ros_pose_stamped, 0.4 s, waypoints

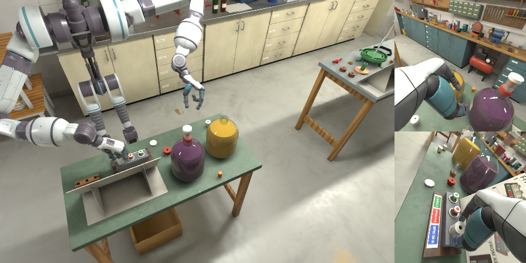R 541 -33 98, 2 -3 -100, 42 91 -2, 23, tips 22 28 153, 22 89 155, 9 54 93. L 540 422 305, 53 -41 -75, -62 -79 -1, 23, tips 21 -27 154, 22 -88 155, 8 -54 93. Base. Camera 1442 -16 1185, -60 31 -74, 45 89 1
right_pose: {position: {x: 0.5410, y: -0.0328, z: 0.0978}, orientation: {x: 0.215, y: 0.976, z: -0.012, w: 0.011}}
right_gripper: {position: 0.0232}
right_thumb: {thumb_x: 0.0218, thumb_y: 0.0279, thumb_z: 0.1534}
right_index: {index_x: 0.0221, index_y: 0.0886, index_z: 0.1550}
right_middle: {middle_x: 0.0087, middle_y: 0.0544, middle_z: 0.0927}
left_pose: {position: {x: 0.5397, y: 0.4219, z: 0.3051}, orientation: {x: 0.882, y: -0.307, z: 0.338, w: 0.114}}
left_gripper: {position: 0.0235}
left_thumb: {thumb_x: 0.0211, thumb_y: -0.0274, thumb_z: 0.1535}
left_index: {index_x: 0.0223, index_y: -0.0881, index_z: 0.1550}
left_middle: {middle_x: 0.0081, middle_y: -0.0544, middle_z: 0.0929}
base: {forward: 0.0000, left: 0.0000, turn_left: 0.000}

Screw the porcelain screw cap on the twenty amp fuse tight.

right_pose: {position: {x: 0.5412, y: -0.0315, z: 0.0986}, orientation: {x: -0.115, y: 0.993, z: -0.006, w: 0.000}}
right_gripper: {position: 0.0234}
right_thumb: {thumb_x: 0.0219, thumb_y: 0.0280, thumb_z: 0.1534}
right_index: {index_x: 0.0220, index_y: 0.0884, index_z: 0.1550}
right_middle: {middle_x: 0.0080, middle_y: 0.0545, middle_z: 0.0925}
left_pose: {position: {x: 0.5397, y: 0.4222, z: 0.3051}, orientation: {x: 0.882, y: -0.308, z: 0.338, w: 0.114}}
left_gripper: {position: 0.0237}
left_thumb: {thumb_x: 0.0210, thumb_y: -0.0276, thumb_z: 0.1535}
left_index: {index_x: 0.0223, index_y: -0.0884, index_z: 0.1550}
left_middle: {middle_x: 0.0080, middle_y: -0.0545, middle_z: 0.0931}
base: {forward: 0.0001, left: -0.0002, turn_left: 0.000}
